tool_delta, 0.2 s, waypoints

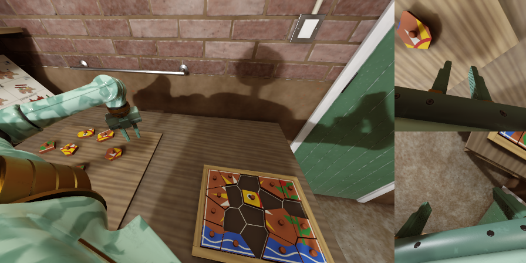R 469 287 -66, 0 100 1, -48 -1 88, 110. L -273 388 402, 3 100 0, 87 -2 49, 32. Base. Head 37 42. Camera 1287, 0 67 74, 100 0 0

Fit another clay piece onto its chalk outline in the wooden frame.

R499500501 L581437499501501492500 B500500500
